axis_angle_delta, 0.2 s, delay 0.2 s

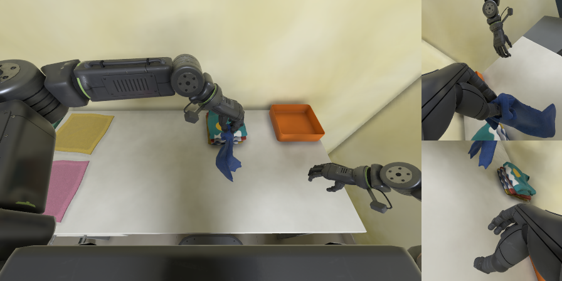R 323 -388 882, 0 0 -100, 65 76 0, 49, tips 13 9 104, 18 70 105, 4 70 105, -11 70 102, -23 72 92. L 415 -61 1064, 0 -7 -100, 0 100 -7, 2, tips 10 -28 106, 14 -42 105, 4 -43 105, -11 -39 103, -23 -40 92. Base. Head 0 54. Camera 126 -2 1422, 58 0 -81, 0 -100 0

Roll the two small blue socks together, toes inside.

right position: 0.0 0.0 0.0; gripper: 4.9; thumb: 0.0 0.0 0.0; index: 0.0 0.0 0.0; middle: 0.0 0.0 0.0; ring: 0.0 0.0 0.0; little: 0.0 0.0 0.0
left position: 0.0 0.1 5.1; rotation: -1.00 0.07 0.00 1.4; gripper: 0.0; thumb: 0.5 -2.7 -1.1; index: 0.2 1.3 -0.6; middle: 0.0 0.6 -0.3; ring: 0.0 0.0 0.0; little: 0.0 -0.1 0.0
base: 0.0 0.0 0.0
